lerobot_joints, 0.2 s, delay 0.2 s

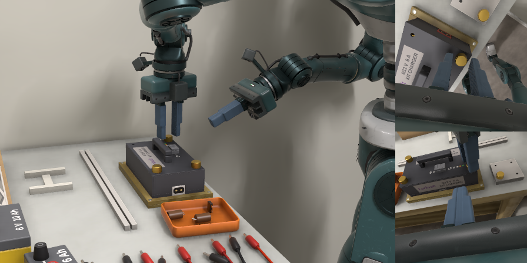R joints 7 30 -60 119 -9 -38 33, 363 27 104, 63 62 -46, 70 -71 1, 0. L joints 75 25 -102 90 -104 71 -141, 448 78 81, 1 -2 -100, -51 -86 1, 26. Torso joints 511. Base. Camera -40 1138 451, 35 -89 -30, -93 -38 3
{"right_j1.pos": 7.2, "right_j2.pos": 30.2, "right_j3.pos": -60.0, "right_j4.pos": 118.7, "right_j5.pos": -8.5, "right_j6.pos": -38.0, "right_j7.pos": 32.9, "right_grip.pos": 0, "left_j1.pos": 75.2, "left_j2.pos": 24.6, "left_j3.pos": -102.4, "left_j4.pos": 90.2, "left_j5.pos": -104.2, "left_j6.pos": 70.9, "left_j7.pos": -141.4, "left_grip.pos": 24, "t1.pos": 510.5, "forward.pos": 0.0, "left.pos": 0.0, "turn_left.pos": 0.0}

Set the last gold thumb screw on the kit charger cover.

{"right_j1.pos": 7.2, "right_j2.pos": 30.2, "right_j3.pos": -60.0, "right_j4.pos": 118.8, "right_j5.pos": -8.5, "right_j6.pos": -38.0, "right_j7.pos": 32.9, "right_grip.pos": 0, "left_j1.pos": 75.6, "left_j2.pos": 24.8, "left_j3.pos": -102.2, "left_j4.pos": 90.7, "left_j5.pos": -103.9, "left_j6.pos": 71.3, "left_j7.pos": -141.8, "left_grip.pos": 24, "t1.pos": 510.5, "forward.pos": 0.0, "left.pos": 0.0, "turn_left.pos": 0.0}
